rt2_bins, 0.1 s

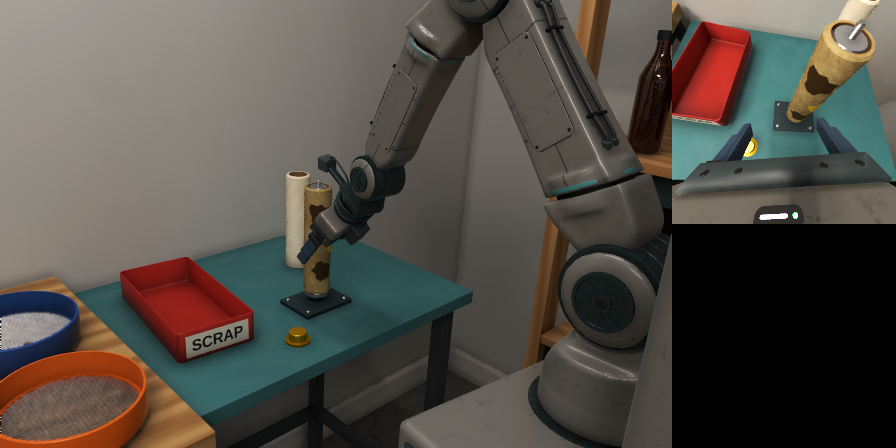R 617 39 171, 66 1 -75, 24 -95 19, 92. Camera -271 608 603, 78 -52 -35, -55 -84 3

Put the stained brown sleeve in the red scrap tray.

0 133 118 140 144 119 114 27
